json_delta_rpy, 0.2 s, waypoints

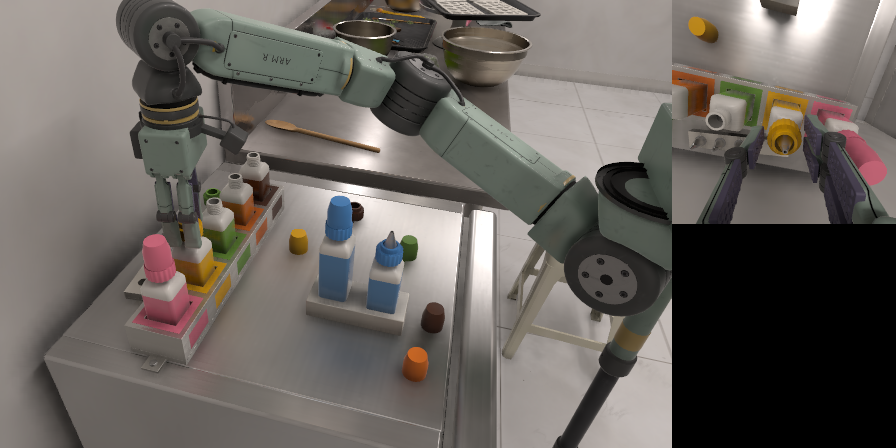R 781 103 140, 0 0 -100, -22 97 0, 44. Base. Camera 466 581 538, 19 -79 -58, -96 -26 5

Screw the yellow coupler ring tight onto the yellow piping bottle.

{"arm": {"position": {"x": 0.1, "y": -0.4, "z": 0.3}, "rotation": {"roll": 0.1, "pitch": 0.0, "yaw": 19.1}, "grip": 0.22}, "base": {"forward": 0.1, "left": -0.3, "turn_left": 0.0}}
